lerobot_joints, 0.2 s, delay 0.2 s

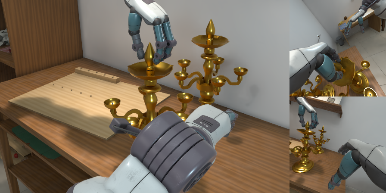R joints 28 44 34 112 85 -79 -9, 602 -497 277, 29 43 -86, 88 23 41, 119, tips 21 -14 152, 30 130 154, 6 130 155. L joints 130 23 -94 96 100 -53 9, 690 -169 371, 1 -2 -100, -40 91 -2, 37, tips 22 -29 153, 34 -87 154, 9 -86 154. Torso joints 469. Base. Camera 236 -939 664, 44 79 -42, 86 -50 -3
{"right_j1.pos": 28.1, "right_j2.pos": 44.1, "right_j3.pos": 34.5, "right_j4.pos": 112.2, "right_j5.pos": 84.6, "right_j6.pos": -79.0, "right_j7.pos": -9.0, "right_grip.pos": 100, "right_thumb_x.pos": 21.3, "right_thumb_y.pos": -13.6, "right_thumb_z.pos": 151.9, "right_index_x.pos": 29.9, "right_index_y.pos": 129.6, "right_index_z.pos": 153.6, "right_middle_x.pos": 5.7, "right_middle_y.pos": 130.3, "right_middle_z.pos": 154.5, "left_j1.pos": 130.3, "left_j2.pos": 22.6, "left_j3.pos": -94.1, "left_j4.pos": 96.4, "left_j5.pos": 99.6, "left_j6.pos": -52.6, "left_j7.pos": 8.9, "left_grip.pos": 31, "left_thumb_x.pos": 21.8, "left_thumb_y.pos": -29.3, "left_thumb_z.pos": 152.7, "left_index_x.pos": 33.5, "left_index_y.pos": -87.5, "left_index_z.pos": 154.3, "left_middle_x.pos": 9.1, "left_middle_y.pos": -85.9, "left_middle_z.pos": 154.2, "t1.pos": 469.4, "forward.pos": 0.0, "left.pos": 0.0, "turn_left.pos": 0.0}

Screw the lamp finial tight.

{"right_j1.pos": 28.2, "right_j2.pos": 44.2, "right_j3.pos": 34.3, "right_j4.pos": 112.1, "right_j5.pos": 84.5, "right_j6.pos": -78.9, "right_j7.pos": -9.0, "right_grip.pos": 100, "right_thumb_x.pos": 21.2, "right_thumb_y.pos": -13.5, "right_thumb_z.pos": 151.9, "right_index_x.pos": 30.0, "right_index_y.pos": 129.5, "right_index_z.pos": 153.6, "right_middle_x.pos": 5.7, "right_middle_y.pos": 130.2, "right_middle_z.pos": 154.5, "left_j1.pos": 135.9, "left_j2.pos": 20.0, "left_j3.pos": -98.6, "left_j4.pos": 103.3, "left_j5.pos": 77.2, "left_j6.pos": -61.4, "left_j7.pos": 59.0, "left_grip.pos": 30, "left_thumb_x.pos": 20.9, "left_thumb_y.pos": -29.6, "left_thumb_z.pos": 152.7, "left_index_x.pos": 33.5, "left_index_y.pos": -86.0, "left_index_z.pos": 154.3, "left_middle_x.pos": 9.1, "left_middle_y.pos": -86.0, "left_middle_z.pos": 154.2, "t1.pos": 469.3, "forward.pos": -0.1, "left.pos": 0.0, "turn_left.pos": 0.0}
